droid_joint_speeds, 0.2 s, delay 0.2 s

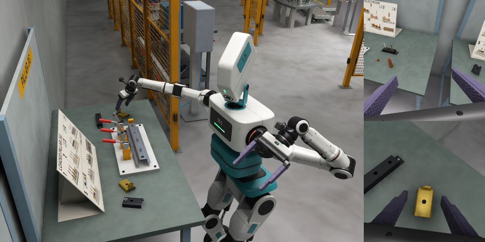R joints 43 75 -24 48 -126 70 29, 419 -842 77, 24 -46 -86, -88 -47 0, 78. L joints 99 133 -37 140 -61 80 33, 264 416 349, 80 5 -60, 20 -96 19, 128. Torso joints 343. Base. Camera 899 1220 1130, -36 -80 -49, -91 41 1

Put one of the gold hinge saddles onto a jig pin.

[-0.21, -0.06, -0.03, -0.06, 0.06, -0.23, 0.09, 0.39, 0.01, 0.01, -0.02, 0.00, 0.00, 0.00, -0.01, 0.00, 0.000, 0.000, 0.000, 0.00]
